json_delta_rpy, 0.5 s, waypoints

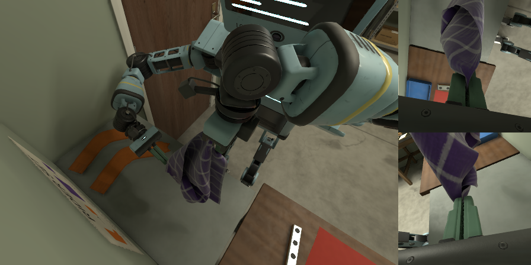R 496 -151 998, 5 92 -39, 99 -10 -13, 2. L 481 43 1264, 1 -6 -100, -100 -2 -1, 2. Base. Camera 694 129 1617, -48 -34 -81, -59 81 2

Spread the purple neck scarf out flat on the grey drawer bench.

{"right": {"position": {"x": 0.0, "y": 44.4, "z": -43.9}, "rotation": {"roll": 2.1, "pitch": -8.0, "yaw": 5.4}, "grip": 0.16}, "left": {"position": {"x": 1.7, "y": -13.3, "z": 18.3}, "rotation": {"roll": 3.8, "pitch": 0.4, "yaw": -0.3}, "grip": 0.00}, "base": {"forward": -0.1, "left": 0.0, "turn_left": 0.0}}
